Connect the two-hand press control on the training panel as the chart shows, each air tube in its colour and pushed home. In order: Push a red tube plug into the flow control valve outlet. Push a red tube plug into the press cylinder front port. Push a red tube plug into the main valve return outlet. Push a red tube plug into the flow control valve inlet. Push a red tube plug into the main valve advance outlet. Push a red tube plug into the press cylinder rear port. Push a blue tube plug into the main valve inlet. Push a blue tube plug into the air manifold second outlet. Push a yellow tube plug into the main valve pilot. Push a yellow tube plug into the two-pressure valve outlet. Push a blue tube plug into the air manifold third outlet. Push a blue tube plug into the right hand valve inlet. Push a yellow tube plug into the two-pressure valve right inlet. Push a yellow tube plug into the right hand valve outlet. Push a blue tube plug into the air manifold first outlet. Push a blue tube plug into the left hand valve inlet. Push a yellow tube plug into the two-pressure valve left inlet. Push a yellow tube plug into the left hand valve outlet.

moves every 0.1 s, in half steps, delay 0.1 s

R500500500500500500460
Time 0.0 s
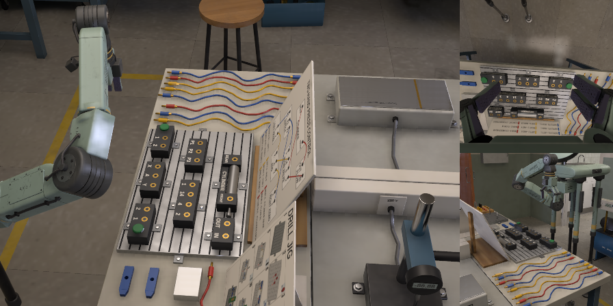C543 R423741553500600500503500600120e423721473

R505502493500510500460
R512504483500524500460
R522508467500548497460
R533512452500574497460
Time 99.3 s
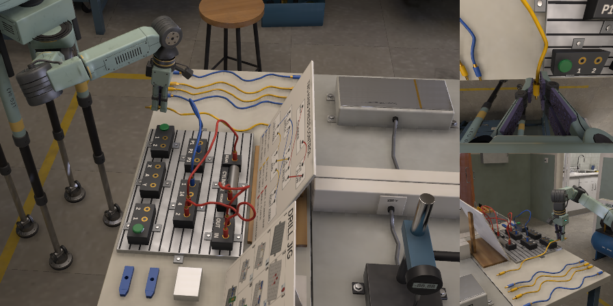C543 R444777601487599497490496401012e367734568

R456474396495498450500e341544495
R469486386495498440500e337564506
R488490384494498435500
R508492380492500434500
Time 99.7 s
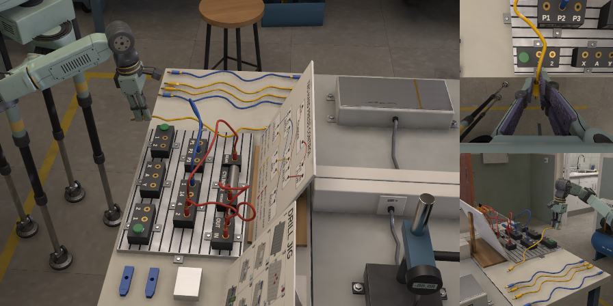C543 R437772578525597495490498400012e335749568

R522492379494500433500
R531490379494498433500
R537492377494500433500
R542494381494500433500
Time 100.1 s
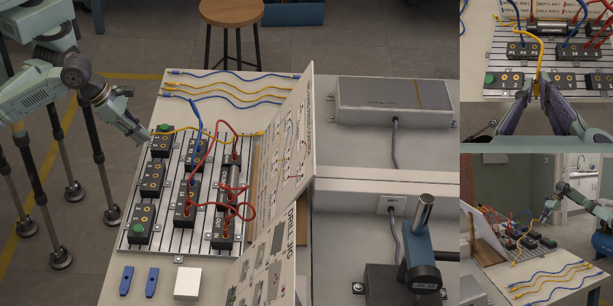C543 R441770552568573492491498400012e324777570

R548496388494500433500
R564506404494500435500
R581520426496502444500
R587534455498502460500
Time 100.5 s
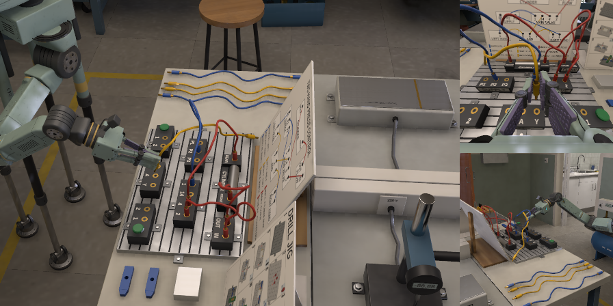C543 R453770530594534491491499400012e333803573

R583542476499502477500
R565540491
R540528498
R519516505
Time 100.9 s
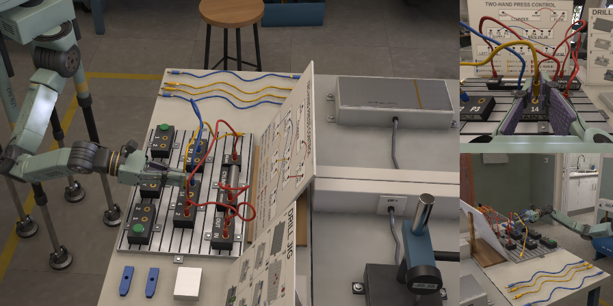C543 R467777524598519490490499401012e342811574

R509508505
hold
R501502502502498499500
hold
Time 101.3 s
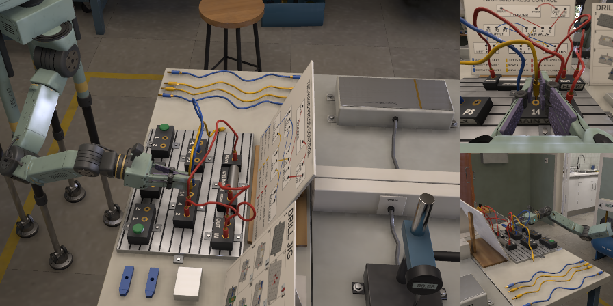C543 R469779525598519490490500401012e343811574

hold
hold
hold
hold
R500508500
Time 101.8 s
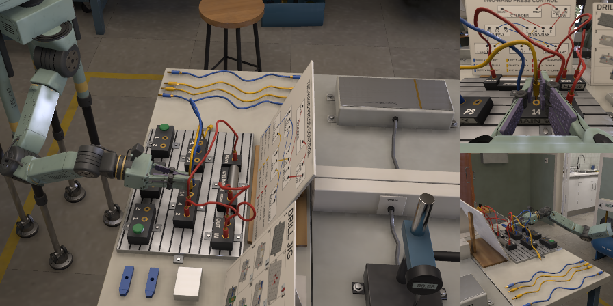C543 R469779525598519491490500400012e343811574

R500518500
R500526500499500498500
R501526502
R503530500
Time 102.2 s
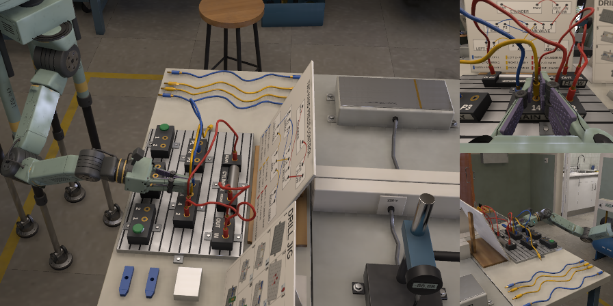C543 R469783525598518490490499400012e343815576

R504536499500500503500
R504530499
R506524501
R503510500
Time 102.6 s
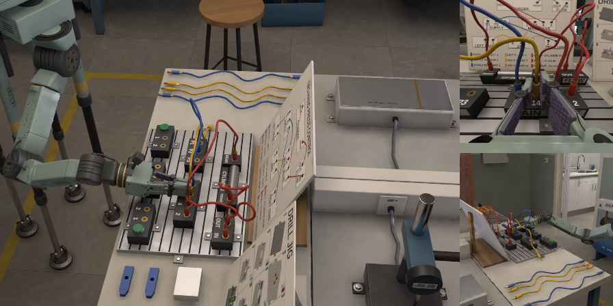C543 R469785525598517490490499401012e343817578

R503504500
R503502500
hold
R503502500501500502500
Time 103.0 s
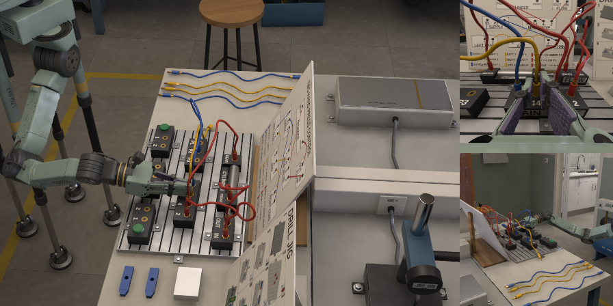C543 R469785525598518490490499400012e343816577

hold
R501502502501500502510
R501502502501500502508
hold
hold
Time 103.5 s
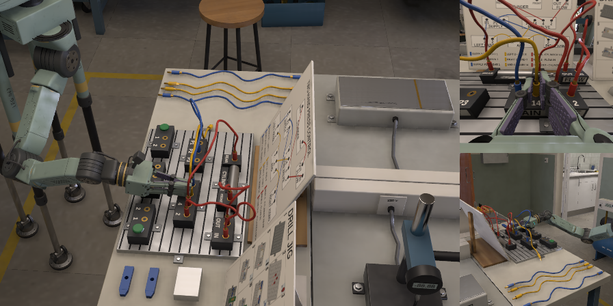C543 R469785525598519490490499401012e343816577

hold
hold
hold
hold
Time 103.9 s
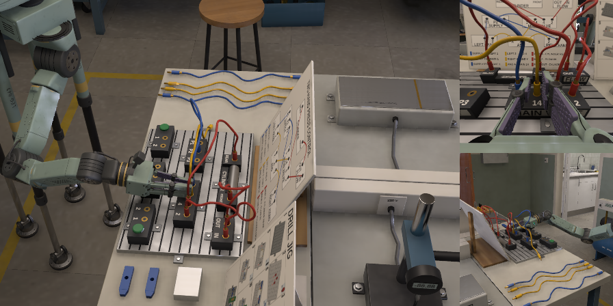C543 R469786525598519490490500400020e343815577

R499498498
R492494499
R483488501
R463476505
R445462509501500504500
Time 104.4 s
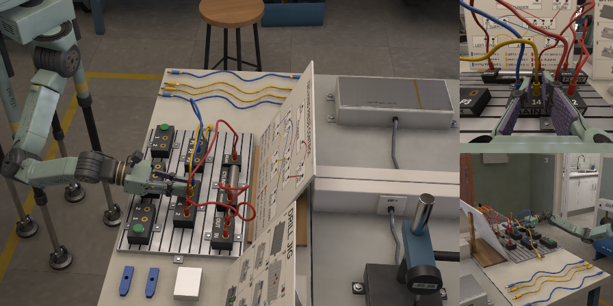C543 R466784525598519490490500401020e340815577

R434454520501502517500
R435452535504506530500
R456464554510518544500
R479476569514532555500
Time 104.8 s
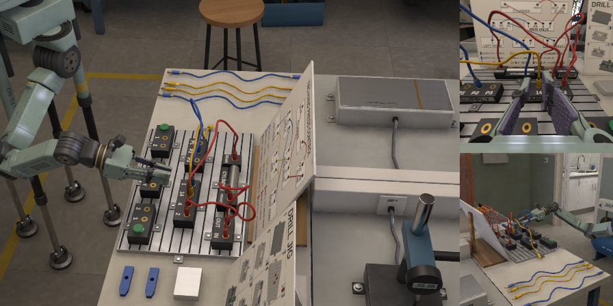C543 R453774531593535486485500401020e328800574

R498490579517544556500e504348458
R510496585520554553500
R514500587524558548500
R516500585528558544500
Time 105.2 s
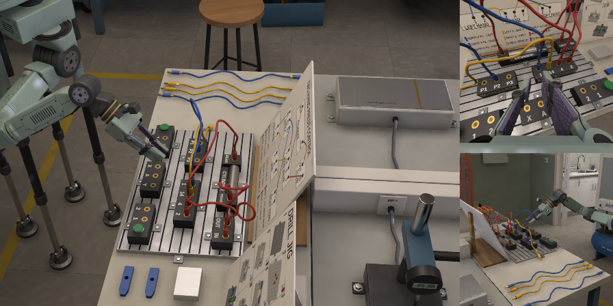C543 R452772548563570466452501412020e336766565

R517498587534558542500
R519498590539556538500e623384502
R526500592543556534500e616398516
R532498587546558527500
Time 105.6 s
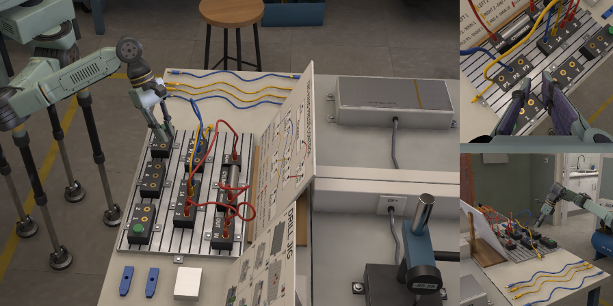C543 R456772567523592468419500441020e361741565

R541500582548560520500
R555500579547560516500
R568502576536564509500
R579502575524568504500
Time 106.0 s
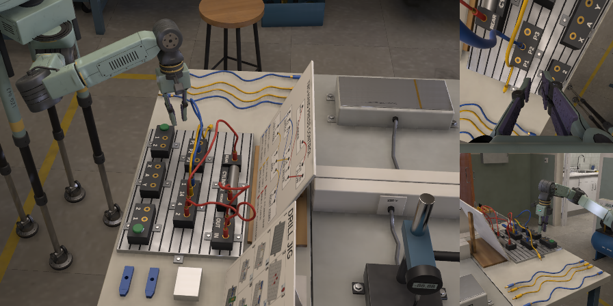C543 R466772585501600496401500483020e383737569

R585506573513564500500
R583510567504556499500
R565510551499538498500
R542508533499520498500
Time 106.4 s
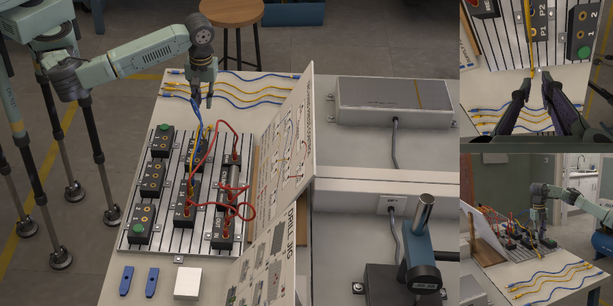C543 R483773600499600504404498528020e400734576

R523504515500508497500
hold
hold
hold
